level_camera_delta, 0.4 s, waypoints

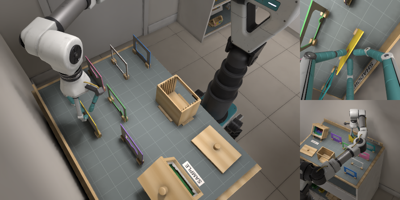R -191 695 398, 0 100 0, -81 0 -58, 17, tips 0 -15 200, 13 8 200, -13 8 200. Base. Camera 1656, 3 84 54, 100 -4 0

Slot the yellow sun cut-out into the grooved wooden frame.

R500503500500500500501t500500500i500500500m500500500 B500500500
